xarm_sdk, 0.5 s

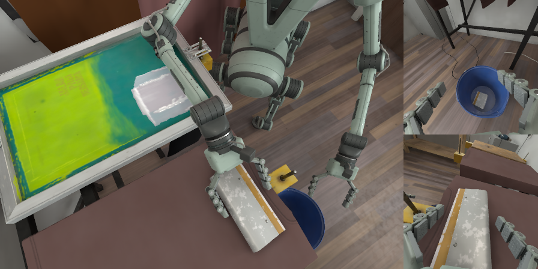R 791 24 778, 60 58 -55, 71 -70 3, 116. L 675 367 483, 82 -3 -57, -4 -100 -1, 116. Camera 863 -73 1332, -36 -10 -93, -26 97 0
right.set_servo_cartesian([791.4, 23.6, 778.2, 176.4, -56.5, 48.6])
right.set_gripper_position(850)
left.set_servo_cartesian([674.9, 366.7, 483.3, -179.5, -55.4, -2.7])
left.set_gripper_position(850)

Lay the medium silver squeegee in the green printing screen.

right.set_servo_cartesian([798.7, 30.2, 761.4, 176.3, -56.6, 48.5])
left.set_servo_cartesian([675.0, 366.7, 483.2, -179.5, -55.4, -2.7])
